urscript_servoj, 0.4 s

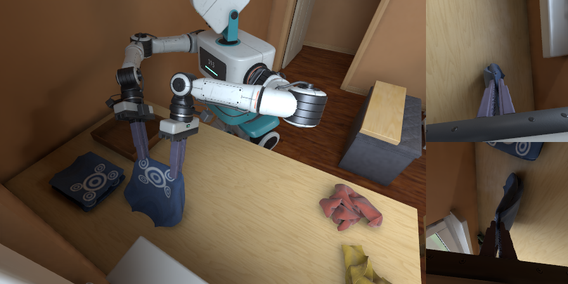R joints 99 2 -91 70 -75 44 -64, 540 227 165, 21 72 -66, -69 -36 -62, 7. L joints 132 56 -118 116 -95 91 -6, 481 339 161, 36 31 -88, 78 42 47, 8. Torso joints 204. Base. Camera 593 734 690, -37 -60 -71, -85 53 0
servoj([1.7333, 0.0320, -1.5853, 1.2189, -1.3058, 0.7692, -1.1142]) # right
rq_move(241) # right
servoj([2.3103, 0.9833, -2.0518, 2.0189, -1.6513, 1.5853, -0.1129]) # left
rq_move(239) # left
set_torso([0.204])
set_base([0.000, 0.000, 0.0000])

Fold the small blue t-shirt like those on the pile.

servoj([1.7125, 0.0854, -1.6147, 1.3278, -1.2971, 0.7715, -1.0606]) # right
rq_move(239) # right
servoj([2.2803, 1.0015, -2.0584, 2.1148, -1.6396, 1.5799, -0.0316]) # left
